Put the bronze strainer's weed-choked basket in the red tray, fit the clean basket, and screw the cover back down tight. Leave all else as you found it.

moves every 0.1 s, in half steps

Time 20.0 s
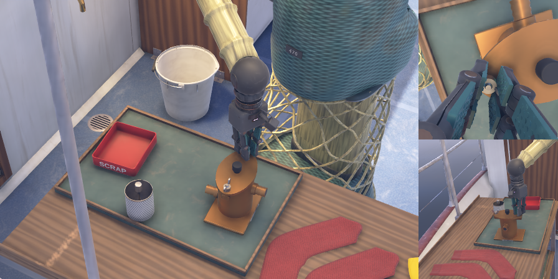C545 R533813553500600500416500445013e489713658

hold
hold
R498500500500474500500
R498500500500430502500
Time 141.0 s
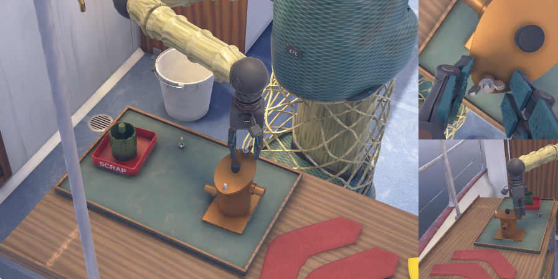C545 R533813553500600500400500496045e458767648

R500500500500412502500
R500500500500450502500
R502500500500484500500
hold
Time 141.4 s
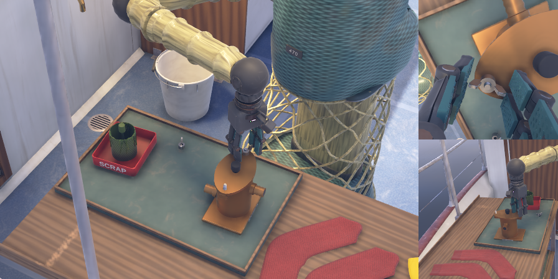C545 R533813553500600500410500456045e458769647

hold
R500500500500500500460
R500500500500500500460
R500500500500500500460
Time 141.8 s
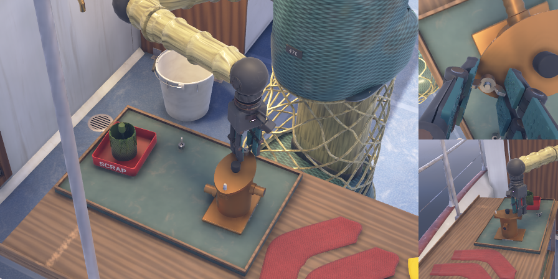C545 R533813553500600500410500456021e458769647

R502500500500500500478
R500500500
hold
R500500500500514500500
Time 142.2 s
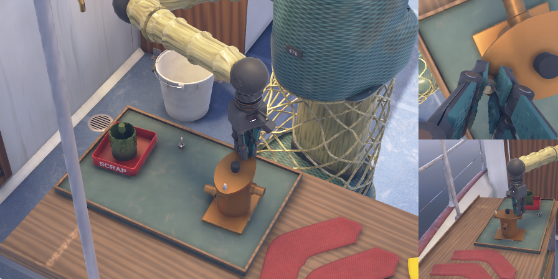C545 R533813553500600500410500457013e458769647

R500500500500552500500e500494502
R500500500500588500500
R500500500500604500500
R500500500502604500500
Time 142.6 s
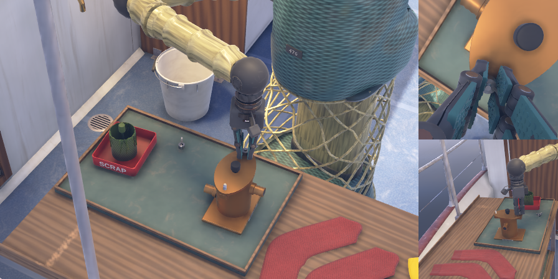C545 R533813553500600500402500520013e458766648

R500500500502604500500
R500500500502606500500e505478506
R500500500500606500500
R500500500500604500500
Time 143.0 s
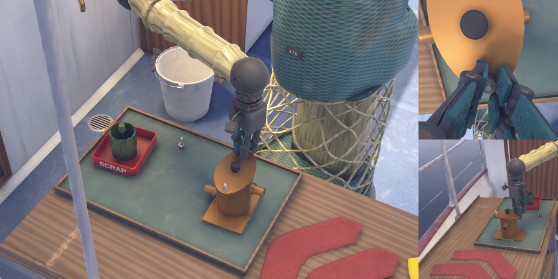C545 R533813553500600500446500584013e459760650

R500500500502606500500
R500500500502604500500
R500500500500604500500
R500500500500604500500e508472505
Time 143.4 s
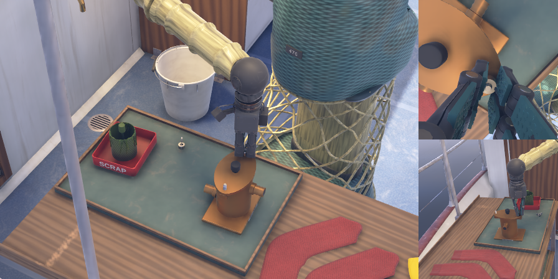C545 R533813553500600500521500598013e461753651

R500500500502606500500
R500500500502606500500
R502500500500604500500
R502500500500604500500
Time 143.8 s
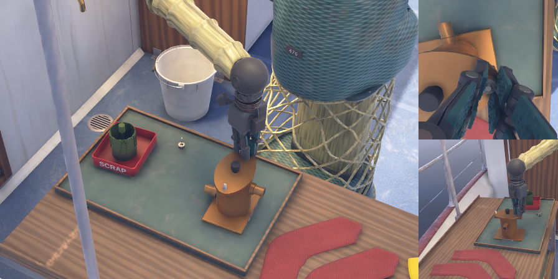C545 R533813553500600500584500554013e464746653

R502500500502604500500
R502500500502606500500
R502500500500606500500
R502500500500608500500
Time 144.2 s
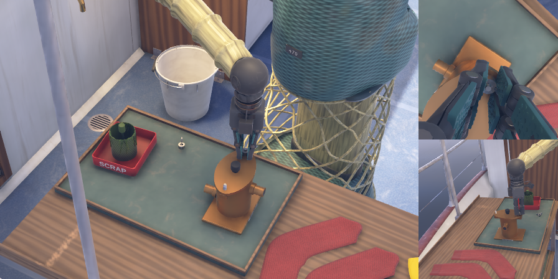C545 R533813553500600500599500487013e468736654

R502500500502610500500
R502500500502610500500
R504500498502610500500
R504500498500608500500
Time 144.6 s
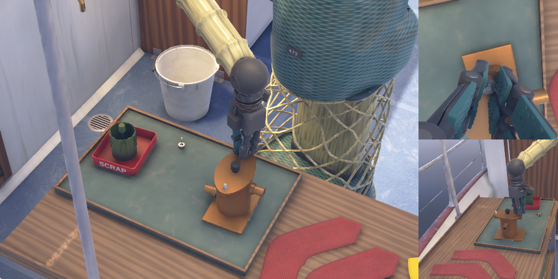C545 R532813553500600500549500413013e476726656

R504500498500610500500
R504500498500610500500
R504500498500610500500
R506500497502610500500
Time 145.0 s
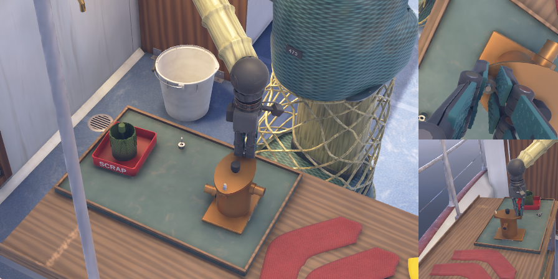C545 R532813553500600500468500405013e486715658

R506500497502610498500
R506500497500608498500e558458503
R506500497500592500500
R506500497500552500500
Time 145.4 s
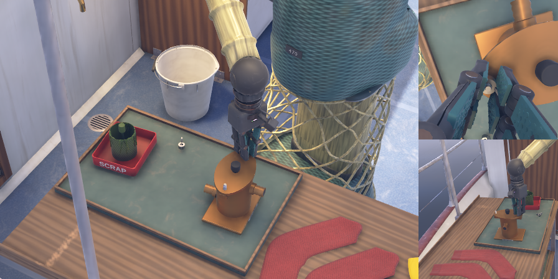C545 R532814554500600500413500450013e498706658

hold
hold
R506500497500498500532
hold
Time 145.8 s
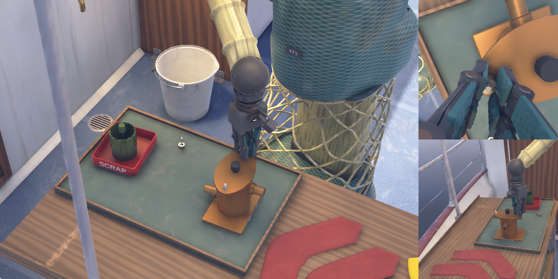C545 R532813553500600500412500452018e500705658

hold
hold
hold
hold
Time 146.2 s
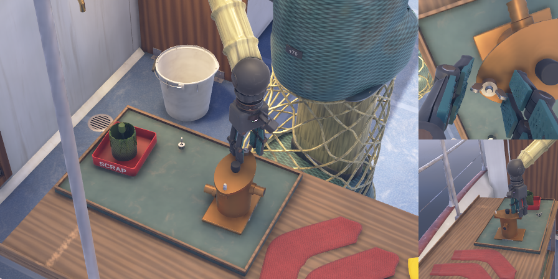C545 R533814553500600500412500452045e500705658

hold
R500474500
R498450502500492500500
R491444511500458500500
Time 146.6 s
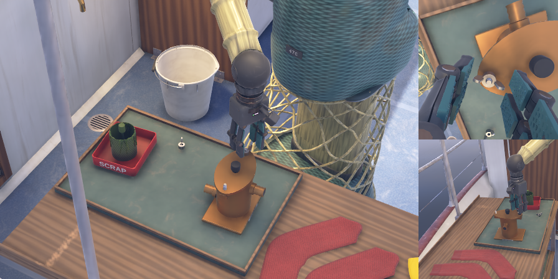C545 R533807554500600500416500446045e500704660

R478458522500420500500
R464482529500404500500
R457502538500398500500
R457516540498398500500
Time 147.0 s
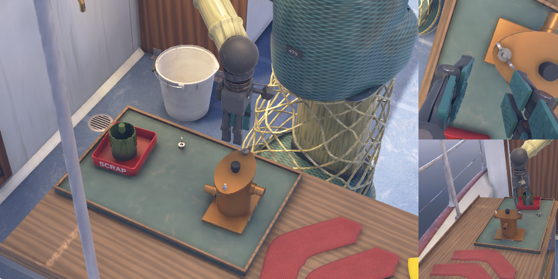C545 R525804560500600500473500404045e483710667

R457522538498398500500
R459526538500398502500
R461530538500400502500
R463532537500400502500
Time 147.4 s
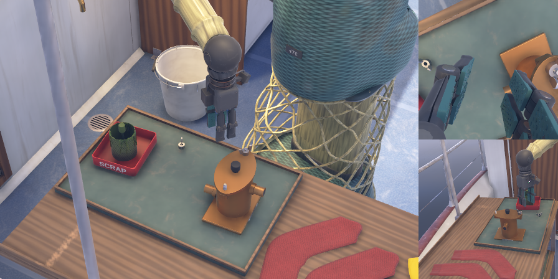C545 R516810569500600500547500412045e466721674

R461532536500398500500
R463532535500398500500
R463536533500398500500
R465536533500400502500
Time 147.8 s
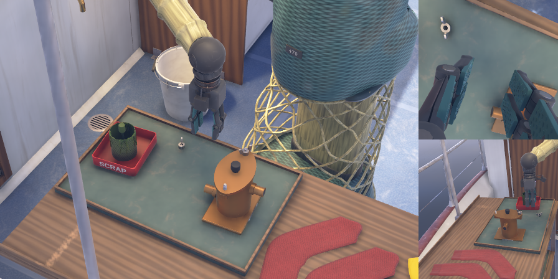C545 R509816575500600500592500461045e452734680

R465536533500400502500
R465538533500398500500e453562532
R467538533500398500500e455564532
R465538531500398502500
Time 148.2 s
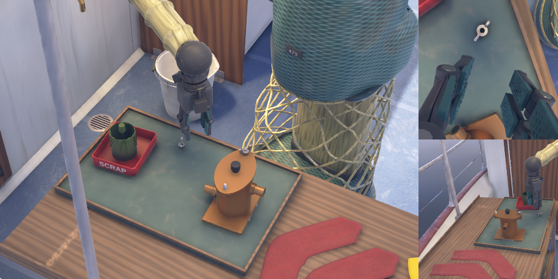C545 R500825583500600500590500544045e442747687

R467540531500398502500
R469542531500398500500
R470544529500400500500
R474544524500404500500
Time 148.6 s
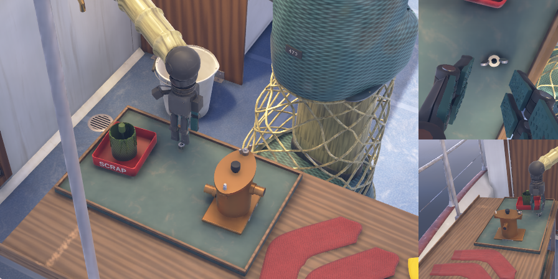C545 R493834590500600500535500594045e435758694

R480540520500414500500
R489526511500446500500
hold
R502500500500498502500
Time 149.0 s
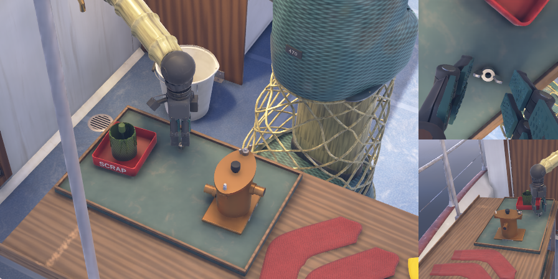C545 R491839592500600500502500600045e433764697

Re498506500
R500500500500500500500
hold
R500504500
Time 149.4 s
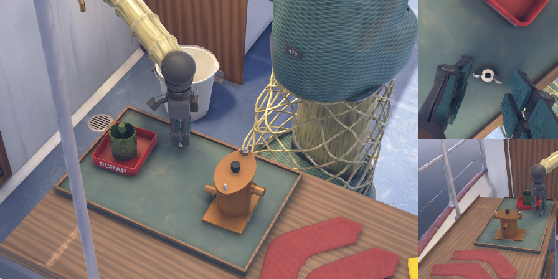C545 R491839592500600500502500600045e433765697

R502528500
R502552500
R500544500
R502518500
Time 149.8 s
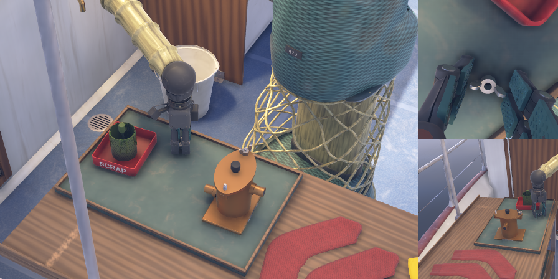C545 R491847592500600500502500600045e432768695

R502502500
hold
R500500500500502500460
R500500500500502500460
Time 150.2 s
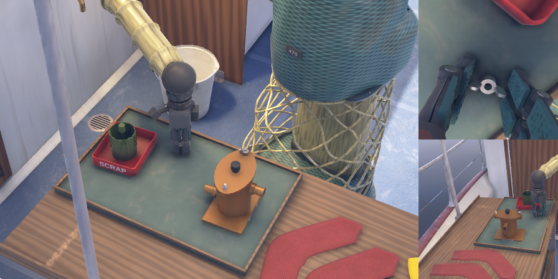C545 R491847592500600500503500600033e432768695

R500498500500500500460
R500500500500500500478
hold
hold
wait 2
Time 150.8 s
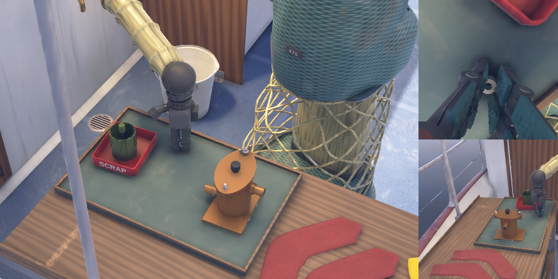C545 R491847592500600500503500600013e432768695

R502474500
R502446498500494500500
R507416485500474500500
R513402471500452500500
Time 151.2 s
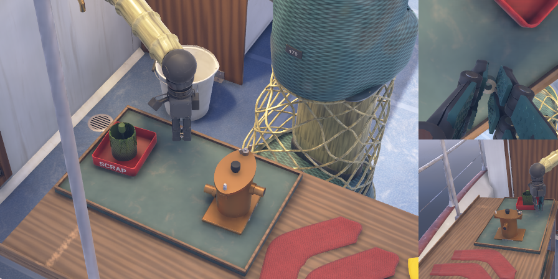C545 R492834590500600500490500599013e433763696

R522400450500440500500e522470458
R528410431500436502500e528478435
R531422419500436502500
R534430411500438500500
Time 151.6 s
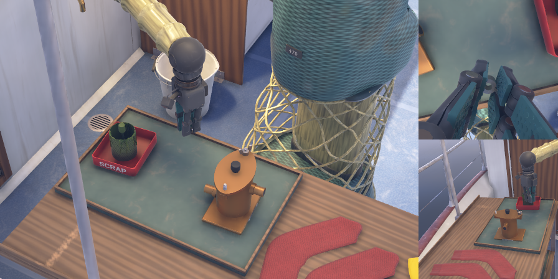C545 R497817577500600501450499587013e439757683

R538438406498438500500
R540446404498438500500
R539454400498438500500
R539458398498438500500
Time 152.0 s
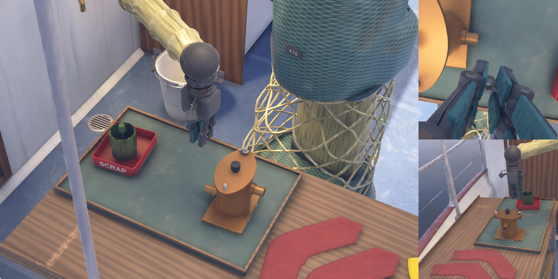C545 R506803553501600501413500550013e451755664

R541466394496438502500
R543472394496438502500
R543486394498438500500
R539498396498440500500
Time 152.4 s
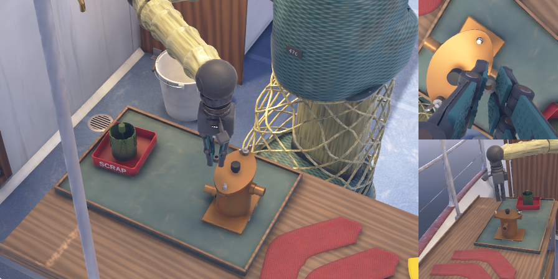C545 R516798530501600501400501505013e467756643

R529518421496452502500
R520530450496464502500
R508524477498480500500
hold
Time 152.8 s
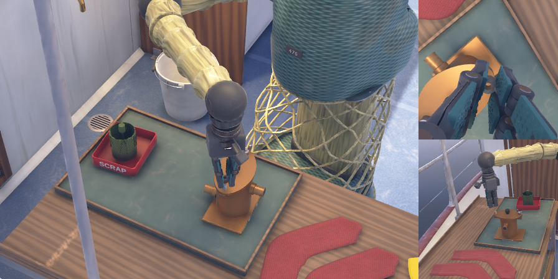C545 R519803521500600501402500482013e476761633

hold
hold
R501516512
R502532520
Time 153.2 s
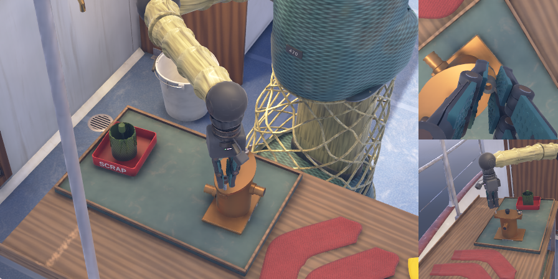C545 R520805522500600500402500483013e475761634

R502532518
R501526508500500500500
R502526500
R502524498
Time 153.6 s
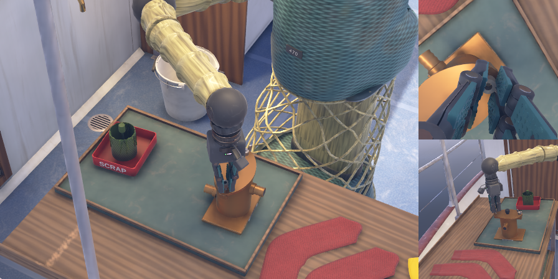C545 R520810524500600500402500483013e472764635

R500516500
hold
hold
R500504500500542500500e503482506
R500504500500584500500
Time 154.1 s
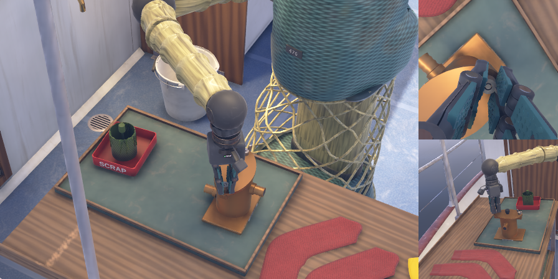C545 R520812524500600500400500494013e472763635

R500504500502602500500
R500504500502606500500
R500504500502608500500
R500504500502608500500
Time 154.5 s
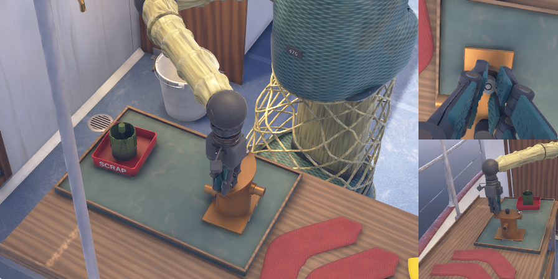C545 R520812524500600500425500566013e474758636

R500504500502606500500
R500504500502608500500
R500504500502608498500
R500504500500606500500
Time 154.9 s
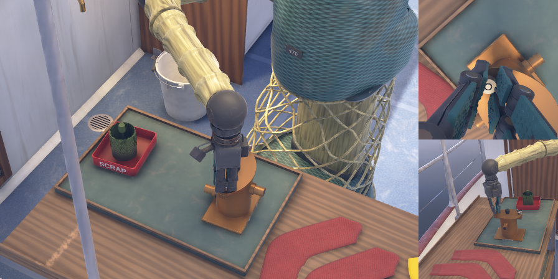C545 R520812524500600500485500599013e475753637

R500504500502606500500
R500502500502608500500
R502502500502608500500
R502502500500606500500e518466504
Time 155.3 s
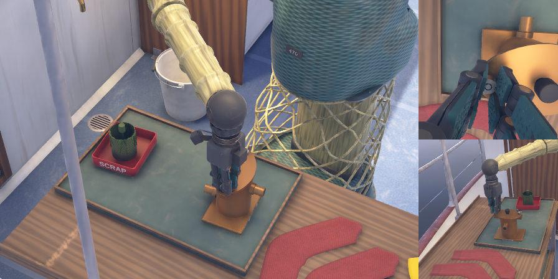C545 R520812524500600500568500573013e478748638

R502502500502606500500
R502502500502606500500
R502502500502606500500
R502502500500606498500
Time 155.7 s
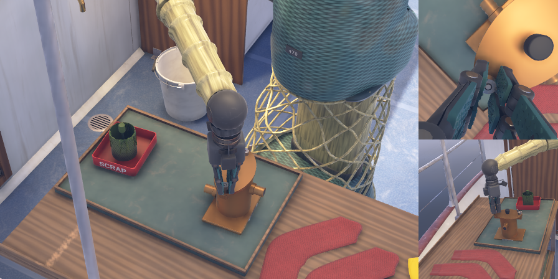C545 R520812524500600500600500502013e482741638

R502502500500606500500
R502502498502608500500e532462501
R502502498502610498500
R504502498502612498500
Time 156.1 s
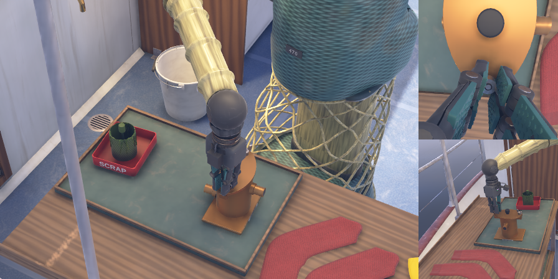C545 R519812524500600500570500429013e488733639

R504502498502612500500
R504502498502612500500
R504502498500610500500
R504502498500610500500e550462500
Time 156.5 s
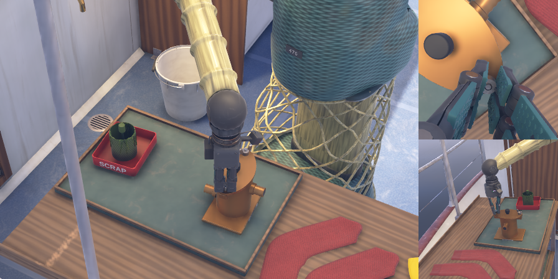C545 R519812524500600500494500400013e496726639

R504500498502610500500
R506500497502610500500
R506500497500610498500
R506500497500608498500
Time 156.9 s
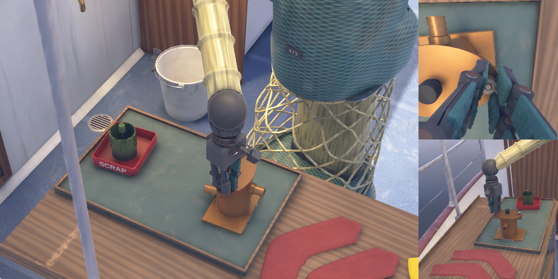C545 R519813524500600500429500430013e507719639

R506502497502602498500e570472492
R506500497500566500500
R508500497500524500500
R506500497
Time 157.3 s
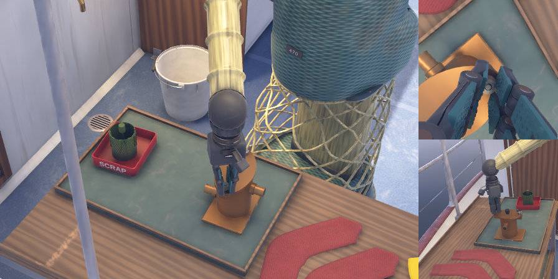C545 R519813524500600500401500483013e516715638

hold
R506500497500500500532
hold
hold
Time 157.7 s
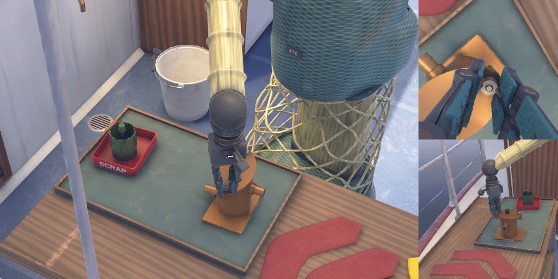C545 R520813524500600500401500484031e517715638

hold
R500500500500494500500
R500500502500456500500e442524505
R500500502500414500500e402544509
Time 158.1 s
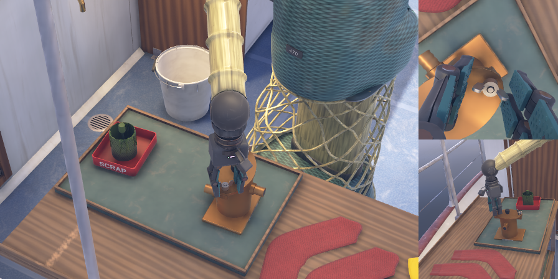C545 R521813524499600500405500470045e512717638

R494500501498394500500
R498500498498390500500
R504498500500390500500
R500498500500390500500
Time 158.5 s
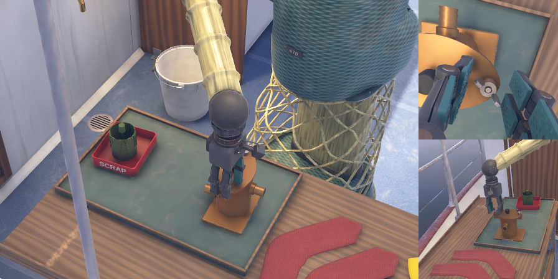C545 R520812524500600500457500410045e497726639

R496500500498390500500
R498500500498388500500
R502500500498388502500
R500500500500390502500
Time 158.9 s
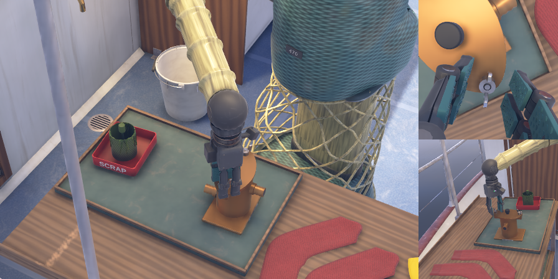C545 R520812524500600500539500408045e488733639

R500500502500398500500
R500500500500404500500e484518499
R500500502500404500500
R502500500498400500500e484520499
